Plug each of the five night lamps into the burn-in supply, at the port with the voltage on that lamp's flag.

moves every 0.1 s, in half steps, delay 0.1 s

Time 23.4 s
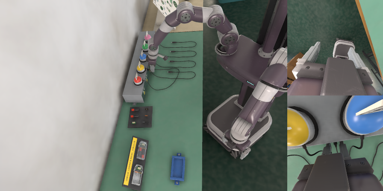C552 R463768502483599503516500599029e524663499 L558752340500600500442500582094e597654380

R571468489
R584482487
R589496484
R588508483
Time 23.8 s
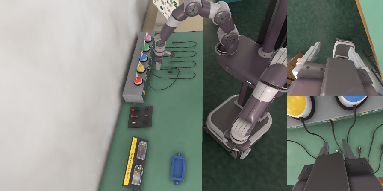C552 R476762500482598503516500599045e534653497 L558752340500600500442500582094e597654380

R581516482
R559522487
R533524494
R514518497
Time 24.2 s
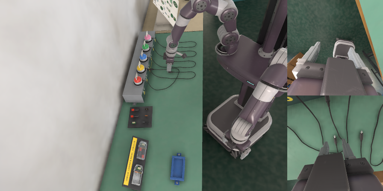C552 R493765497482598503516500599045e542650496 L558752340500600500442500582094e597654380

hold
hold
hold
R503498501
hold
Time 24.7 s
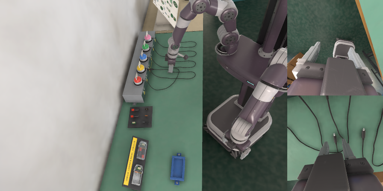C552 R495767496483599503516500599045e541651495 L558752340500600500442500582094e597654380

hold
R503520501500500500479
R505540502
R505538502
R503526501
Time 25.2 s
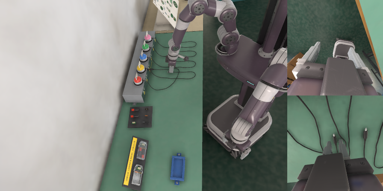C552 R495772496483599503516500599024e538654495 L558752340500600500442500582094e597654380

R500514500
R503506501
R503502501
hold
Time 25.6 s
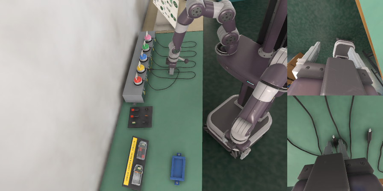C552 R495776496483599503516500599024e536656495 L558752340500600500442500582094e597654380

hold
R503502501500500500476
hold
hold
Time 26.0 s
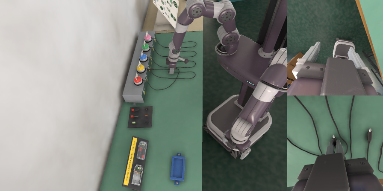C552 R495776496483598503516500599011e536656495 L558753340500600500442500582094e597654380

hold
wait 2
R501484497
R496464488
R487450462
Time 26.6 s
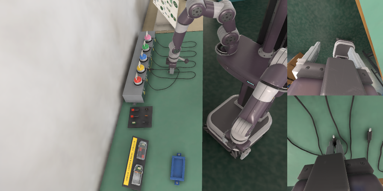C552 R495775496483598503516500599011e537655495 L558753340500600500442500582094e597654380

R477448435
R472462417
R466476407
R463488404
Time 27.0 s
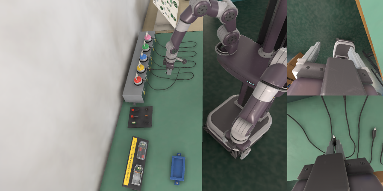C552 R490765483483598504517499599011e540651489 L558752340500600500442500582094e597654380

R463496404
R461498405
R458502409
R449508416
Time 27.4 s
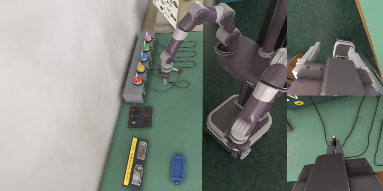C552 R482764462483599504517499599011e536656478 L558752340500600499442500582094e597654380

R437512429
R427516464
R421518497
R436512511
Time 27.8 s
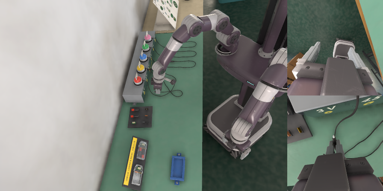C552 R468767448484599504517499599011e527666470 L558753340500600500442500582094e598654380

R456504512
R479500507499500503500
hold
hold
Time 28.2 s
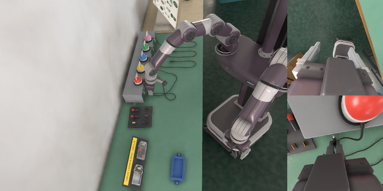C552 R458769450483599503516500599011e521673471 L558752340500600500442500582094e598654380

hold
hold
R495500503
R488500504
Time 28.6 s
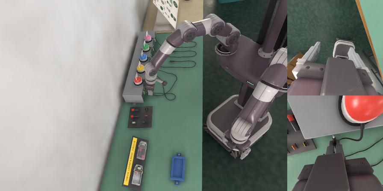C552 R457769450483598503516500599011e521673471 L558752340500600500442500582094e598654380

R487500505
R486498503
R484496504
R481496503
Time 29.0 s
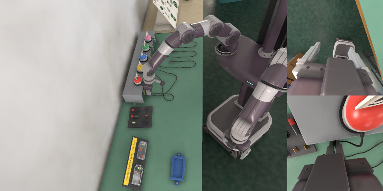C552 R455769450484599503516500599011e519675471 L558752340500600500442500582094e598654380

R475498504
R471498504
R472498506
R481498503
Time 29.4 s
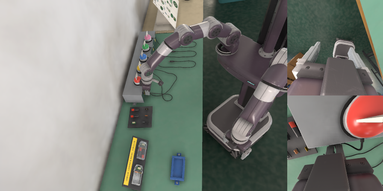C552 R453769451486599503517499599011e517678471 L559752340500600500442500582094e598654380

R492498502
R504498500
R506498499
hold
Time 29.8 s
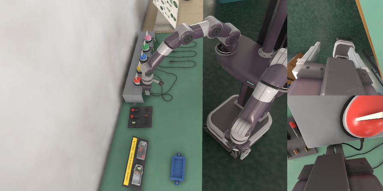C552 R453769451483598503517500599011e518677471 L558753340500600500442500582094e597654380

hold
hold
R504496500500500500518
hold
hold
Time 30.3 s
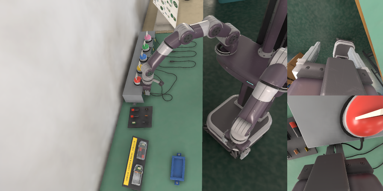C552 R453769451483598503517500599012e518676471 L558752340500600500442500582094e597654380

hold
R503496501
R512484501
R528470497500500500516
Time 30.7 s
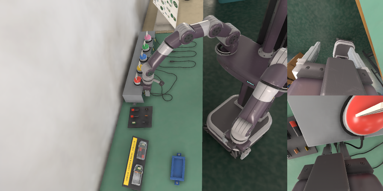C552 R453769451483598503517500599029e519675471 L558752340500600500442500582094e598654380

R556464491
R580470494
R585482520
R576494550
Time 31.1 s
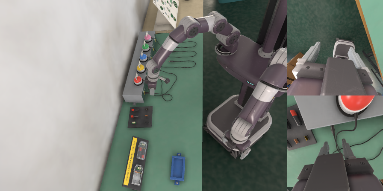C552 R464762449482598503516500599045e527665471 L558752340500600500442500582094e598654380

R563500575
R553502587
R545502594
R542502596
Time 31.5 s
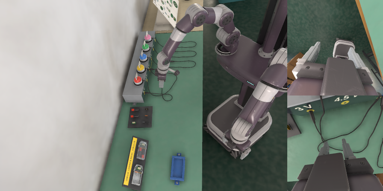C552 R478762464482598503516500599045e535656479 L558752340500600500442500582094e597654380

R538504598
R536502598
R535502599
R535504599
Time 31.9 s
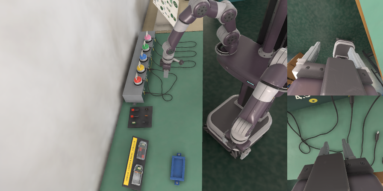C552 R487763484482598502516501599045e540651490 L558752340500600500442500582094e597654380

R534504598
R532506599
R532508599502500499500
R534510593
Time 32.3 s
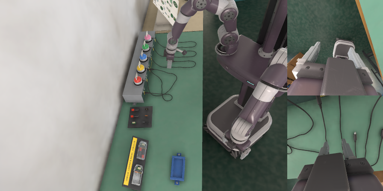C552 R494764505482598502516501599045e543649500 L558752340500600500442500582094e597654380

R525514573
R517516550
R510510527
hold
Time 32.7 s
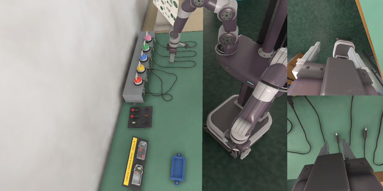C552 R499767521483599502516501599045e544650509 L558752340500600500442500582094e597654380

hold
hold
hold
R503520501500500500480
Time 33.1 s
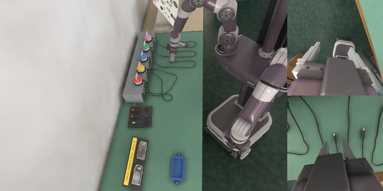C552 R499767522483599503517500599045e544651509 L558752340500600500442500582094e597654380

R503540501
R503540501
R501528502
R503514501
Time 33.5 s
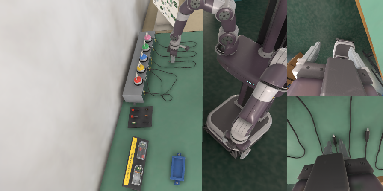C552 R499774522483599503516500599025e540655511 L558752340500600500442500582094e597654380

R502504499
hold
hold
hold
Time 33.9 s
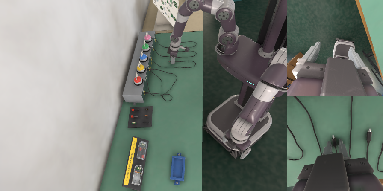C552 R499776522483599503517500599025e539656511 L558752340500600500442500582094e597654380

R502504499500500500476
hold
hold
hold
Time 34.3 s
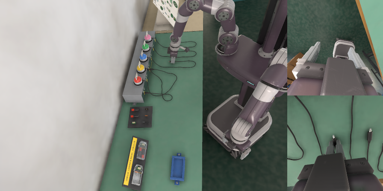C552 R499776522483599503516500599011e538656511 L558753340500600500442500582094e597654380

hold
hold
R501484506
R499464514
R493450538
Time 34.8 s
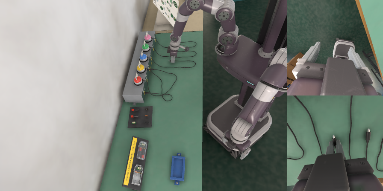C552 R499773523483599503516500599011e539655511 L558753340500600500442500582094e597654380

R489450565
R481466585
R474486593
R465502591
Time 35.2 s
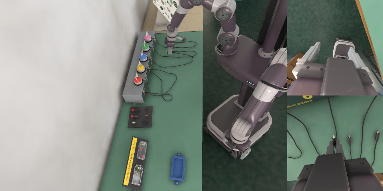C552 R495765537483599502516501599011e543652516 L558752340500600500442500582094e597654380

R451510583
R434514555
R426516528
R438510510
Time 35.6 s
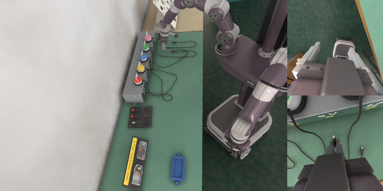C552 R485767551484599502517501599011e536660525 L558752340500600500442500582094e597654380

R457504505
R479498502
hold
R502498499
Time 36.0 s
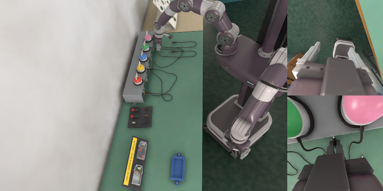C552 R475769553483599503517500599011e530665526 L558752340500600499442500582094e597654380

hold
hold
hold
R497498499
R493496499
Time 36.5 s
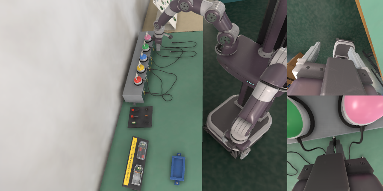C552 R475769553483599503517500599011e530665526 L558752340500600500442500582094e597654380

R491496500
R488498502
R485498501
R481496503
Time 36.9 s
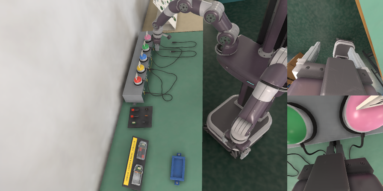C552 R472769553484599503516500599011e528667526 L558752340500600500442500582094e597654380

R473498505
R473498505
R480498504
R483498502
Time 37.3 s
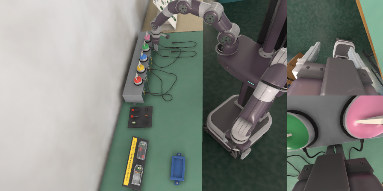C552 R470769554486599502517500599011e527669527 L559752340500600500442500582094e597654380

R494498501
R504500500
R506498499
R505498497
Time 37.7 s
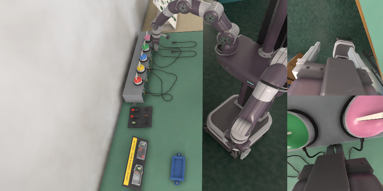C552 R470769554483599503517500599011e527668527 L558752340500600500442500582094e597654380

hold
hold
R505498497500500500518
hold
hold
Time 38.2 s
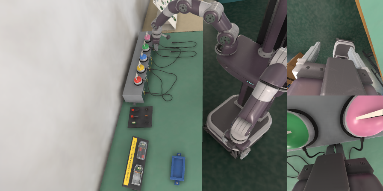C552 R471769554483599503517500599024e528667526 L558752340500600499442500582094e597654380

hold
R507490501
R517474498
R539464493500500500516
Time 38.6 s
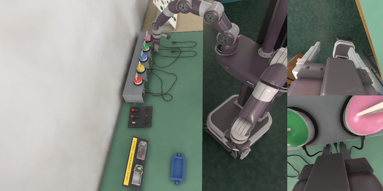C552 R471769554483599503517500599029e528667526 L558752340500600499442500582094e597654380

R567466489
R586476495
R592488510
R588500533
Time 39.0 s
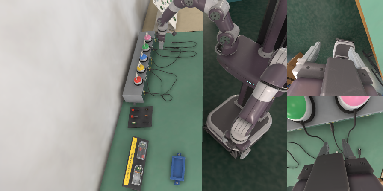C552 R484762552483598503517500599045e538657524 L558752340500600500442500582094e597654380

R576506555
R566508569
R560512575
R549518567
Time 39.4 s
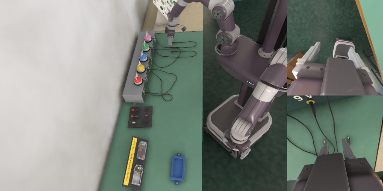C552 R500763563483598503517500599045e546655530 L558752340500600500442500582094e597654380

R534522547
R519518524
R507508510
hold
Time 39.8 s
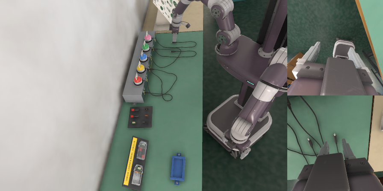C552 R507767573483599502517501599045e548658536 L558752340500600500442500582094e597654380

hold
hold
hold
R505520497500500500479
R505540497
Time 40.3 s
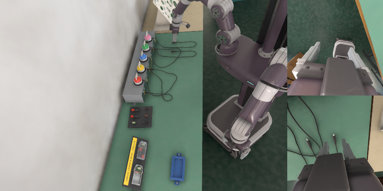C552 R508767574483599503517500599045e548659537 L558752340500600500442500582094e597654380

R504538498
R502526499
R502514499
R502506499
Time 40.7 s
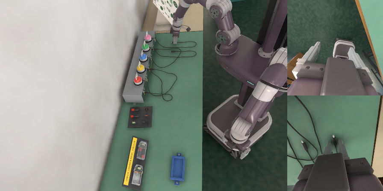C552 R508775573483599503517500599024e546663539 L558752340500600499442500582094e597654380

hold
hold
R502502499500500500477
hold
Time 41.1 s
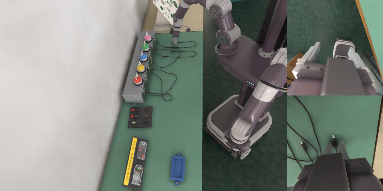C552 R508776573483599503517500599024e546664539 L558752340500600500442500582094e597654380

hold
hold
hold
hold
R499486503
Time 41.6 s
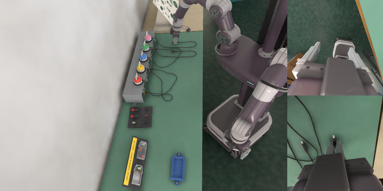C552 R508776573483599503517500599011e546664539 L558752340500600500442500582094e597654380

R493472504
R470464507
R443464512
R428478513
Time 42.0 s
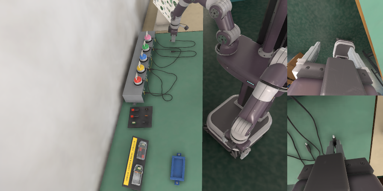C552 R503770574484599503517500599011e545662538 L558752340500600500442500582094e597654380

R424492515
R424498515
R430498512
R447498508
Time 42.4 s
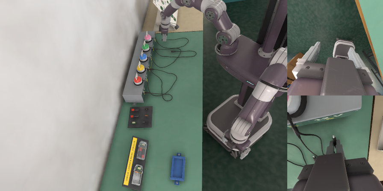C552 R486769578484599503517500599011e537668539 L558752340500600499442500582094e597654380

R467498506
R486496503
hold
R502498499
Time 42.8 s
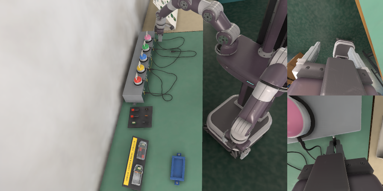C552 R479769579483599503517500599011e532672540 L558752340500600500442500582094e597654380

hold
hold
hold
R498496501
R494496501
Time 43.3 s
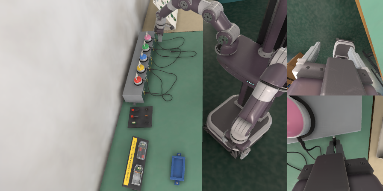C552 R479769579483599503517500599011e532672540 L558752340500600500442500582094e597654380

R489498501
R486498503
R486498503
R483496502
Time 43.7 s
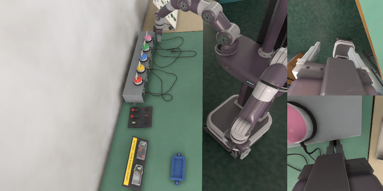C552 R477769579484599503517500599011e531674540 L558752340500600500442500582094e597654380

R477498503
R475498504
R480498504
R484498504
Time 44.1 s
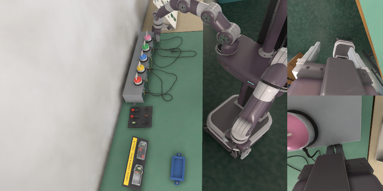C552 R475769580485599502517500599011e529677541 L559752340500600500442500582094e597654380

R494498501
R506498499
R508498498
hold
